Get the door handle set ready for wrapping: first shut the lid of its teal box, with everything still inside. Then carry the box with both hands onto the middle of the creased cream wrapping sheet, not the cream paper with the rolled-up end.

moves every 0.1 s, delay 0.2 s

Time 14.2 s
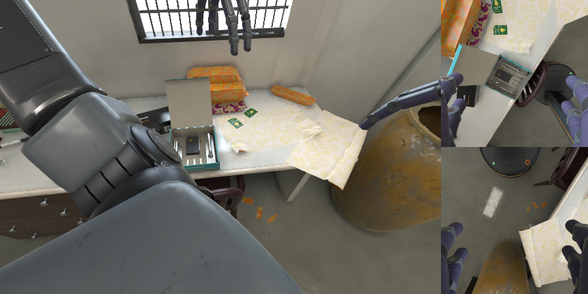C551 R598565303500600500443500582151t522413676i522587676m478587676r478413676e619517198 L503548390500600500557500418151t522588676i522412676m478412676r478588676e420500326

hold
R496503503502498501500 L498502503500499500500
R491508509504495502500 L495505507500496500500
R485515516506491503500 L492509512501493500500
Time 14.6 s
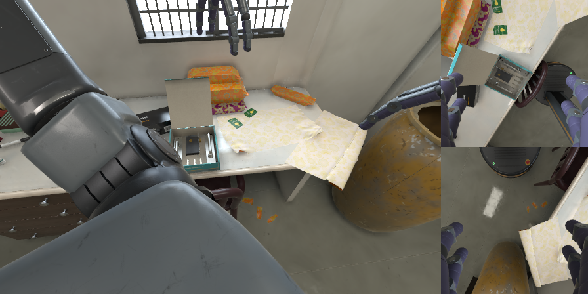C551 R598565303500600500443500582151t522413676i522587676m478587676r478413676e619517198 L503548390500600500557500418151t522588676i522412676m478412676r478588676e420500326

R479520522508488505500 L489513517501491499500
R476522524510487506500e505516506 L486516520501490499500
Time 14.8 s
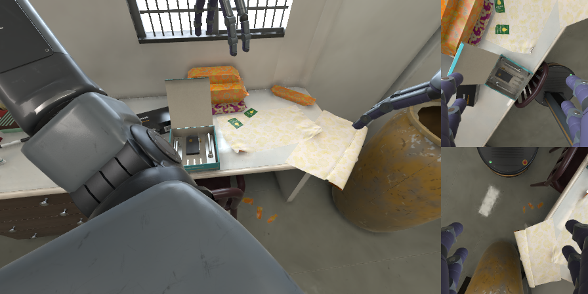C551 R595568306498600504439495579151t522413676i522587676m478587676r478413676e620518198 L502549392500600500561500421151t522588676i522412676m478412676r478588676e420501326

R475523525511487506500e504515506 L485518522502489500500
R476523525511486505500 L484517523502488500500
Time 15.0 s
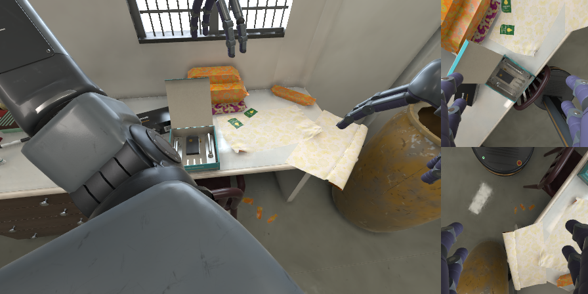C551 R590572311493599510431488572151t522413676i522587676m478587676r478413676e621522200 L499552396501600501567500425151t522588676i522412676m478412676r478588676e420502326

R476523524511486506500 L484517523502488499500
R476523525511486506500 L484518523502488499500
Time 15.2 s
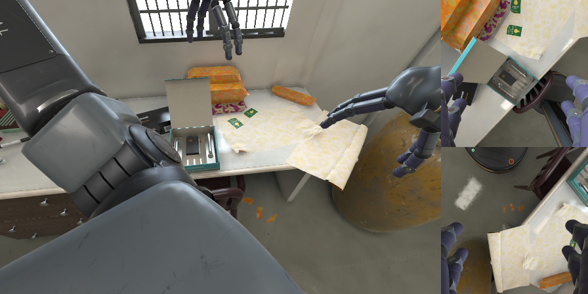C551 R584578317488598517425480563151t522413676i522587676m478587676r478413676e622525202 L496557401501600502573501432151t522588676i522412676m478412676r478588676e419502327

R476524526511486506500 L484518523502488500500
R476524526511487506500e502524510 L485518524502488500500
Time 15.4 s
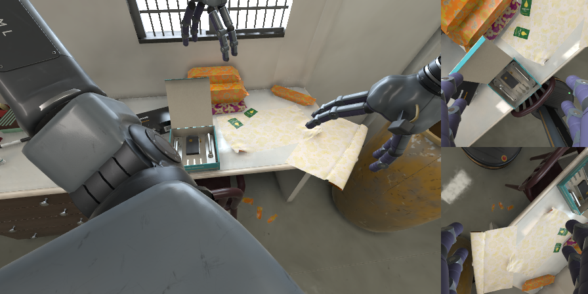C551 R578583323481595523420471552151t522413676i522587676m478587676r478413676e623530204 L492560407501600504579501439151t522588676i522412676m478412676r478588676e419504327

R476524526511487506500e500524513 L485518524502488499500
R476524526511486506500e499524513 L484518523502488499500
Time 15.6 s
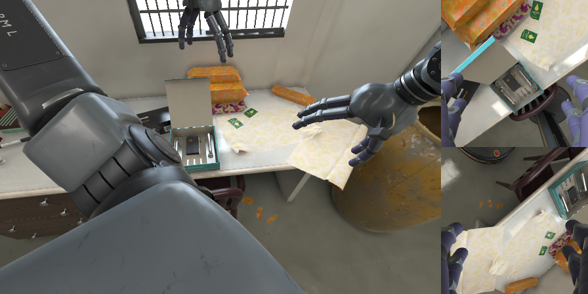C551 R571589330472592529416462538151t522413676i522587676m478587676r478413676e623538208 L488566414501600505586502449151t522588676i522412676m478412676r478588676e419505329

R476524526512486506500 L484517523503488500500
R476523526512487506500 L484518523502488500500
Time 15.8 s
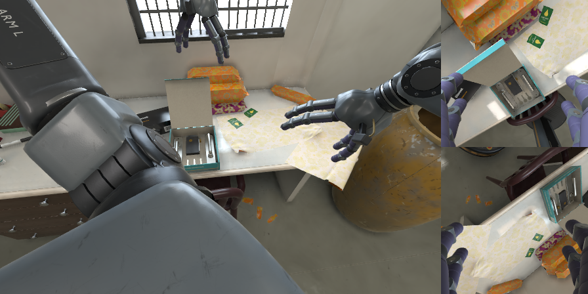C551 R567593335467589532414458529151t522413676i522587676m478587676r478413676e623540210 L485569418502600506589501455151t522588676i522412676m478412676r478588676e419506330

R476524526511487506500 L485518522502488499500
R477524526511486506500 L485518523502488499500
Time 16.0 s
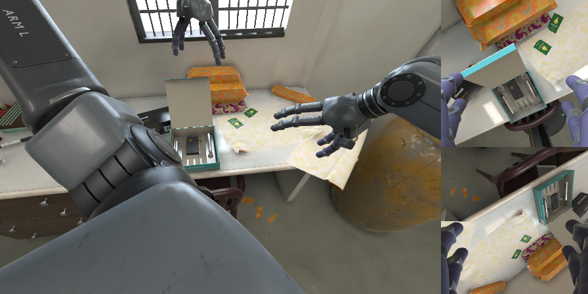C551 R561598341459584535414452515151t522413676i522587676m478587676r478413676e623546214 L481573423501600508593502464151t522588676i522412676m478412676r478588676e419507331

R476524526511486506500e489530520 L484517524502488500500e505503508
R477524526510487506500e486528521 L484518524502488500500
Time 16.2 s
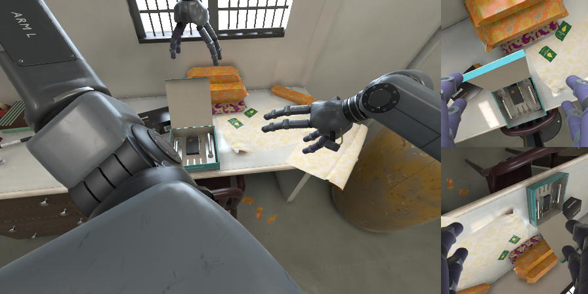C551 R555604347451579537415447502151t522413676i522587676m478587676r478413676e621553218 L478577428501600509596501473151t522588676i522412676m478412676r478588676e420508333

R478523525510488505500e484529521 L485518523502488499500
R478522524510488505500e482528520 L485518522502488499500
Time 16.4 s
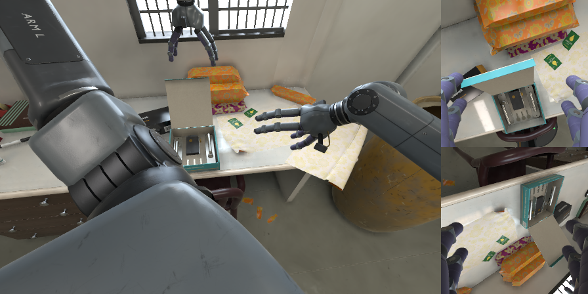C551 R550609353444574537418444488151t522413676i522587676m478587676r478413676e618560223 L474581434500600510598502482151t522588676i522412676m478412676r478588676e421510335

R479521523510489505500 L484517522503488500500
R480520521509489505500 L486516521502489500500
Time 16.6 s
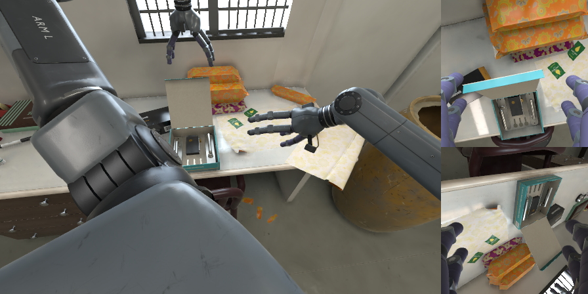C551 R544614358437569537422442476151t522413676i522587676m478587676r478413676e614567228 L471585439500599511600501492151t522588676i522412676m478412676r478588676e422511337

R481519520508489504500 L488514518502490500500
R484516518507491504500 L491510514502493500500
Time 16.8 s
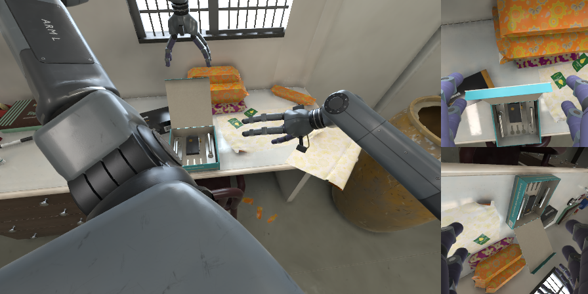C551 R539618363431563535427441465151t522413676i522587676m478587676r478413676e610573233 L467589444499599512600501501151t522588676i522412676m478412676r478588676e423513339

R487512514506494503500 L493507509501495500500
R493507508504497501500 L496503505501497500500
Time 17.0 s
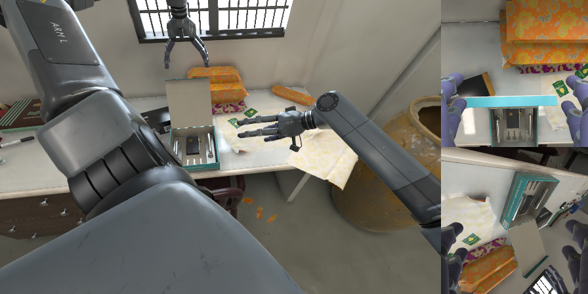C551 R535622368426559533433441455151t522413676i522587676m478587676r478413676e604578238 L465592448499599513600500508151t522588676i522412676m478412676r478588676e424516341

R498502502
R500499499500500500500
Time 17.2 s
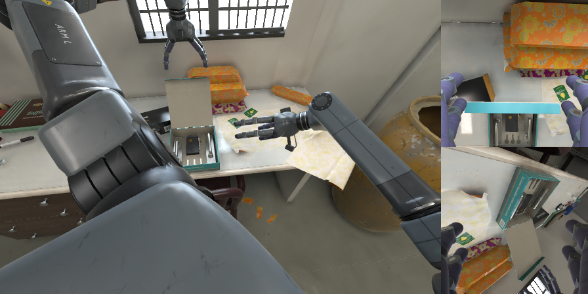C551 R532625370424556532436441450151t522413676i522587676m478587676r478413676e599582241 L463594450498599513599500512151t522588676i522412676m478412676r478588676e425517342

hold
L500500500
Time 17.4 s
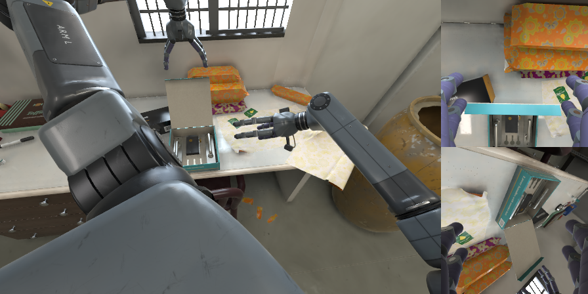C551 R532625371424556532436442450151t522413676i522587676m478587676r478413676e598582242 L463594450498599514599500512151t522588676i522412676m478412676r478588676e425517343

L500508500
L500519500
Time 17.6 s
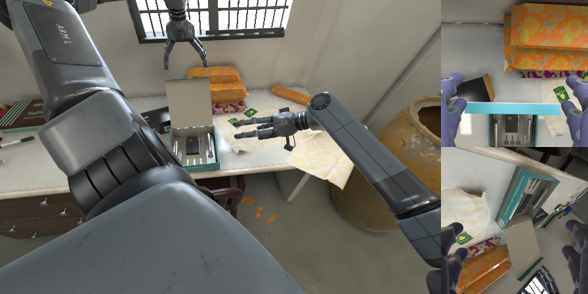C551 R532625371423556532436442450151t522413676i522587676m478587676r478413676e598582243 L463593450498599514599500512151t522588676i522412676m478412676r478588676e425517343

L501528500
L501533500
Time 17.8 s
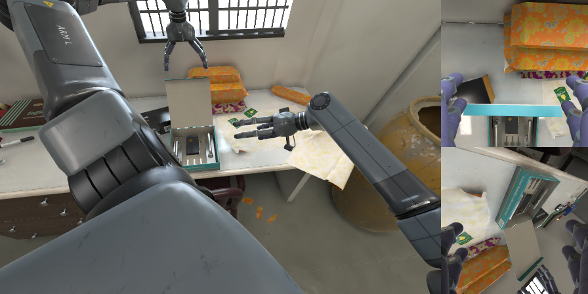C551 R532625371424556532436442450151t522413676i522587676m478587676r478413676e598582243 L463596450498599514599500512151t522588676i522412676m478412676r478588676e425517343

L501534498
L501532495
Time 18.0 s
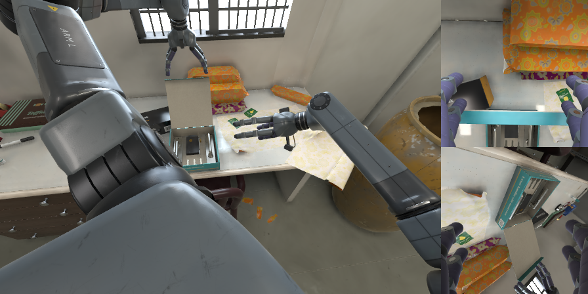C551 R532625371424556532436442450151t522413676i522587676m478587676r478413676e598582243 L463603450498599514599500512151t522588676i522412676m478412676r478588676e424519344

L502517487501500500500
L503497476
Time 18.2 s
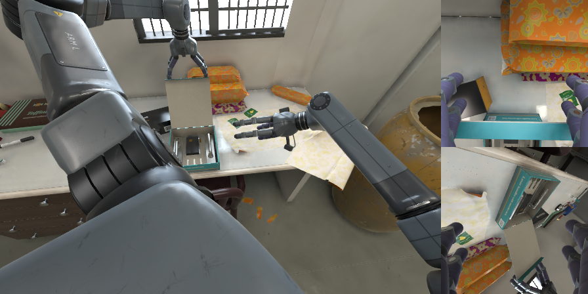C551 R532625371424556532436442450151t522413676i522587676m478587676r478413676e598582242 L464611450498599514599500512151t522588676i522412676m478412676r478588676e424522345

L504482468502500500500
L504478464503500500500
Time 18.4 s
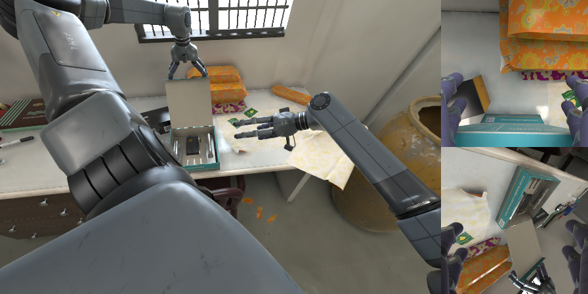C551 R532625371424556532436441450151t522413676i522587676m478587676r478413676e598582242 L464614446498599514599500512151t522588676i522412676m478412676r478588676e423522344

L504479460502500500500
L505482455501500500500
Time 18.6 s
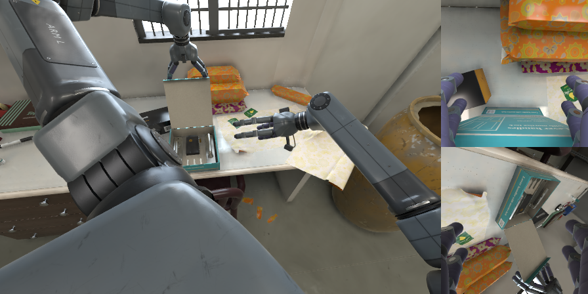C551 R532625371424556532436441450151t522413676i522587676m478587676r478413676e598582243 L465609439498599517599500512151t522588676i522412676m478412676r478588676e421515339

L506487452502500500500
L506491449502500500500
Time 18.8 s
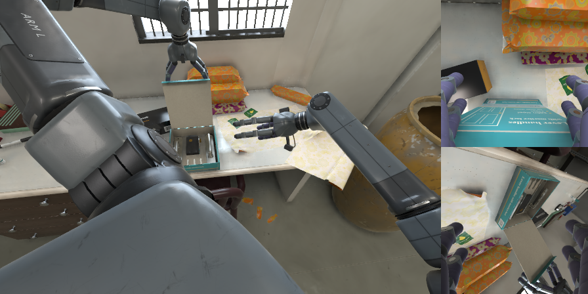C551 R532625371423556532436441450151t522413676i522587676m478587676r478413676e598582243 L466605430498598519599500512151t522588676i522412676m478412676r478588676e418509332

L506496447502500501500e482493464
L506502447502500501500e472510467
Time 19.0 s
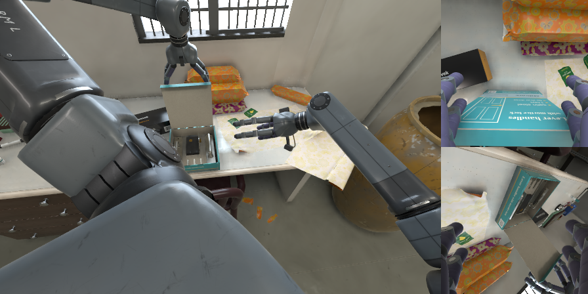C551 R532625371423556531436441450151t522413676i522587676m478587676r478413676e598582242 L467602419498598521599500512151t522588676i522412676m478412676r478588676e416503323

L506509449e470521472
L506514451500500500500e472527476
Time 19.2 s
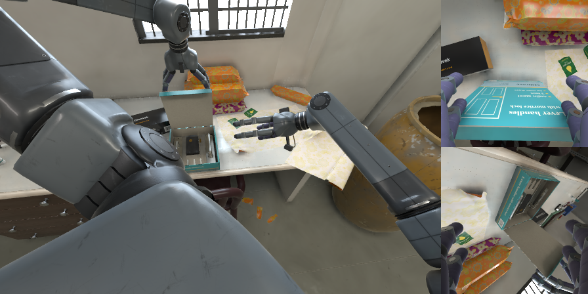C551 R532625371423556532436441450151t522413676i522587676m478587676r478413676e597582243 L468602407497597524599500512151t522588676i522412676m478412676r478588676e412500314

L506520452e474531480
R501500500 L506525454e479529485
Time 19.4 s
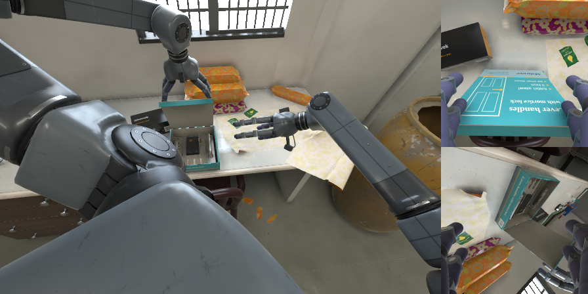C551 R532625371424556532436441450151t522413676i522587676m478587676r478413676e598582243 L470604396497597525599500512151t522588676i522412676m478412676r478588676e405504307

L506530459e488516490
L505535463e497503495
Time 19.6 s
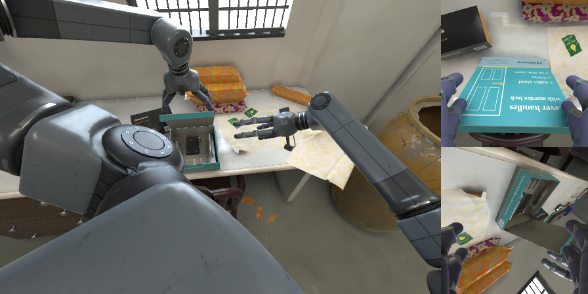C551 R532625371424556532436441450151t522413676i522587676m478587676r478413676e598582243 L471609385498597525599499512151t522588676i522412676m478412676r478588676e399511302

L504540468e502498502
L503544472e504498511
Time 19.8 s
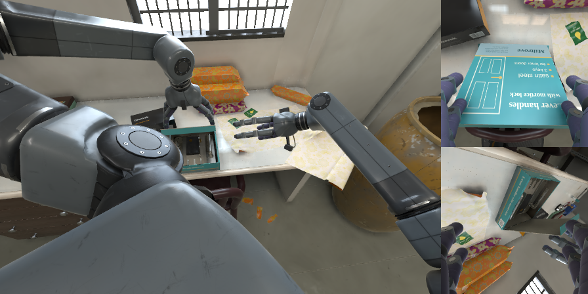C551 R532625371424556532436442450151t522413676i522587676m478587676r478413676e598582243 L472617376497597525599500512151t522588676i522412676m478412676r478588676e396515299

L503542478e504501517
L502537485
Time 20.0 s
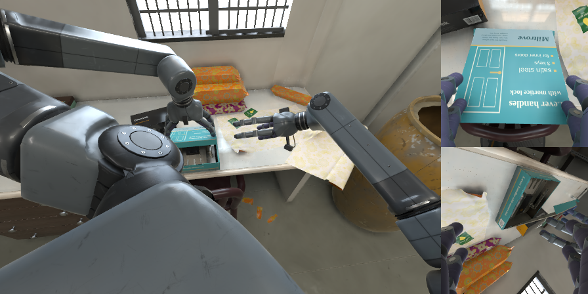C551 R532625371424556532436442450151t522413676i522587676m478587676r478413676e598582243 L473626369497597525599500512151t522588676i522412676m478412676r478588676e396514299

L501531491e507501521
L501525494e508499520
